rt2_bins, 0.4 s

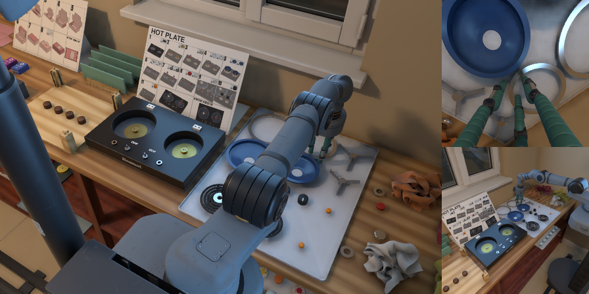R 761 -26 25, 10 3 -99, 0 100 3, 41. Base. Camera -227 -198 982, 62 35 -70, 50 -87 1

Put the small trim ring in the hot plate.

0 127 127 126 128 128 128 228 128 128 128
